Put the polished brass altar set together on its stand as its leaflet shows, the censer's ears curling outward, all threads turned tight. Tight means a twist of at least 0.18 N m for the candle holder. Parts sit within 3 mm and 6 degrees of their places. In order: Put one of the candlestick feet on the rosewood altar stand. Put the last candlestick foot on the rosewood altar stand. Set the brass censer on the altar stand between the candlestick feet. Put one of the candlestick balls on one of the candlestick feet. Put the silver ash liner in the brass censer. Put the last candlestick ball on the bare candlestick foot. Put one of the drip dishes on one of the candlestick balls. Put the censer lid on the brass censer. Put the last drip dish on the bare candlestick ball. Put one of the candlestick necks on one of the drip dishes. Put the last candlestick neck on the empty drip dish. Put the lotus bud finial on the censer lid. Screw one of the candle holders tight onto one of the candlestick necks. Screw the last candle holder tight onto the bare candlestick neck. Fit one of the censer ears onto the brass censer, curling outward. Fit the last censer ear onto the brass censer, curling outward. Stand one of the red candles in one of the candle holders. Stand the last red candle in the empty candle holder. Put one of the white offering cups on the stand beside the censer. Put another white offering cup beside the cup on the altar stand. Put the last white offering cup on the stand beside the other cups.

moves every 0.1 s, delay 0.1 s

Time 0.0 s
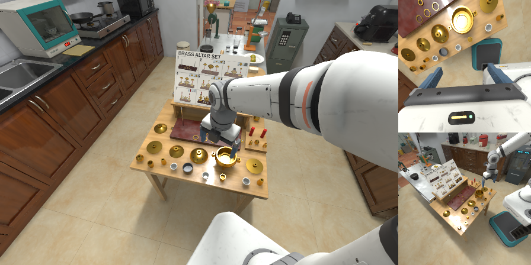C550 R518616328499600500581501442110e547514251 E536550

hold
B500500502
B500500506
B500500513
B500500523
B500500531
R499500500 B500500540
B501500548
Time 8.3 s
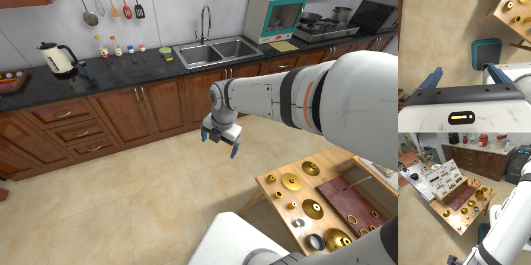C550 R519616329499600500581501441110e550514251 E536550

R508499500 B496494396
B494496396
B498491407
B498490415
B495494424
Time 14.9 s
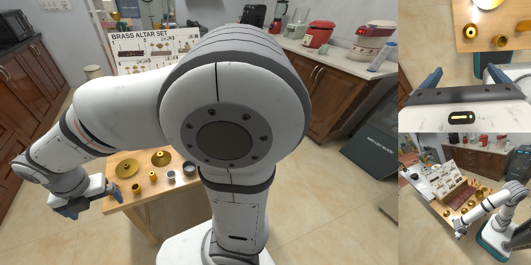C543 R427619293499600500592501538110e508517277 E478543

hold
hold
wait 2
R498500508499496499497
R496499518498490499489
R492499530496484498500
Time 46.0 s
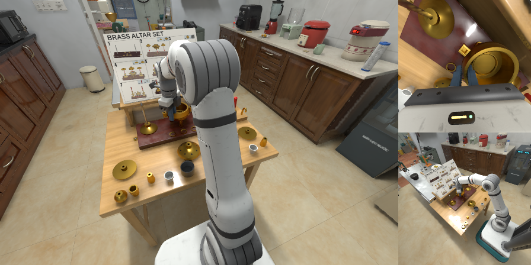C543 R469615398499600501539500592013e505527317 E477543

hold
hold
hold
hold
hold
hold
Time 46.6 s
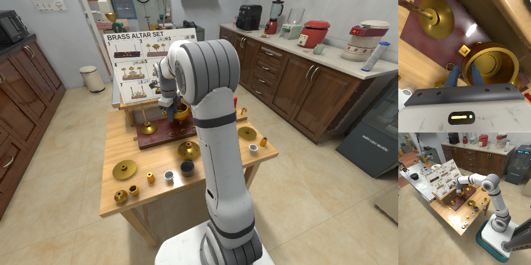C543 R469615398499600501539500592030e505527317 E477543

hold
R500491500
R501483500
R501475499
R499473498500500500503
R494478489499499498500
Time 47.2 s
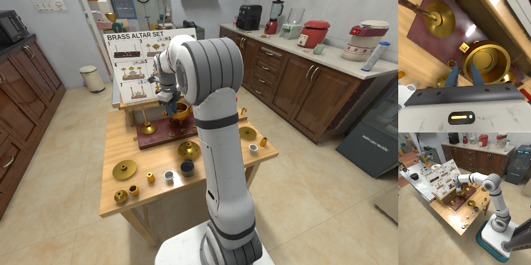C543 R469607398499600501539500592030e506526315 E477543

R488487478498498496506
R482495466498497495500
R479501458498496494503
R477506455497496494500
R476508455497496494503
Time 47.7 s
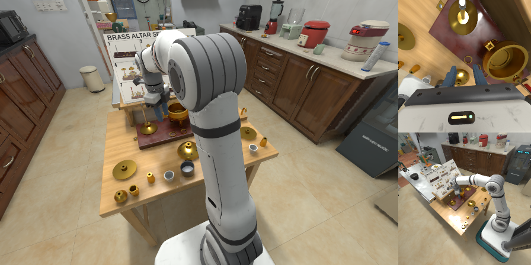C543 R461603382508600498534499594039e504523307 E477543

R476508455498496494500
R476508454498497494503
R476508455497497494500
R476508456497496494503
R477508455498496494500
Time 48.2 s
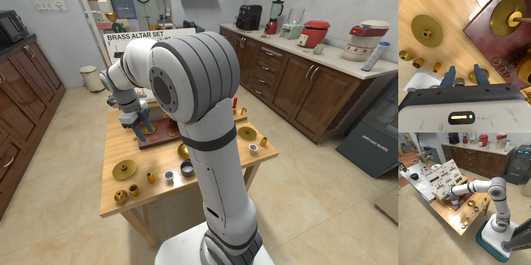C543 R448608357520598495528499596048e500521299 E477543

R476508455498497495503
R476508455498497495500
R476508455498497494504
R476508455498497494500
R476509456498496494500
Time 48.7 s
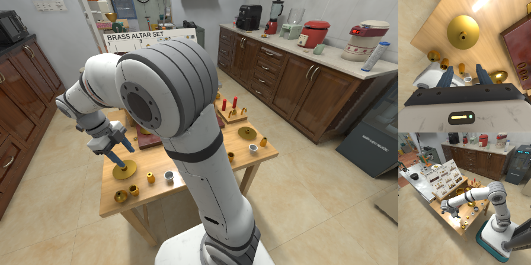C543 R434613330532595494521499598055e491522292 E477543

R477510458498496494500
R479512461498497495503
R485513472498498496500
R491512483499499497500
R496508493
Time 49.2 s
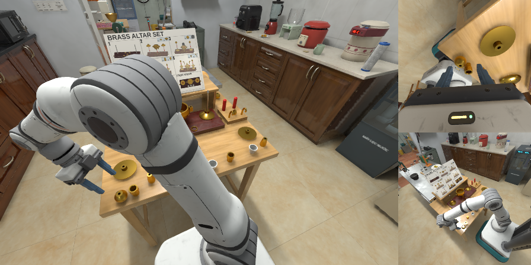C543 R425618313541591494516500599058e482526289 E477543

hold
hold
hold
hold
R510500497500499500500
R519500493
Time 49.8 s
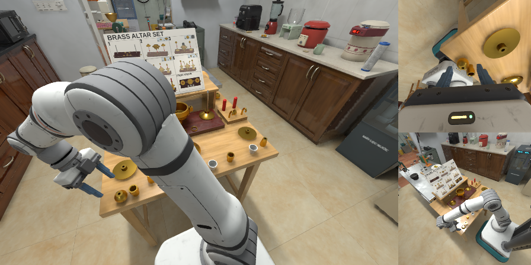C543 R424620312541591494516500599058e480526289 E477543

R523499492
R521500493
R514500496
hold
hold
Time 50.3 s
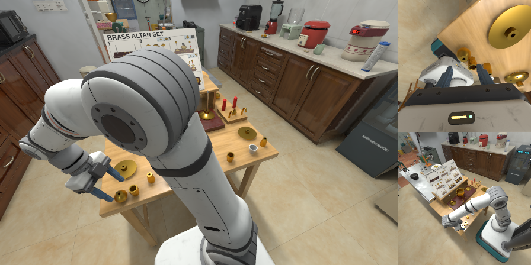C543 R434620309541591494515500599058e488523286 E477543

hold
hold
R500508500
R500517500
R499524500
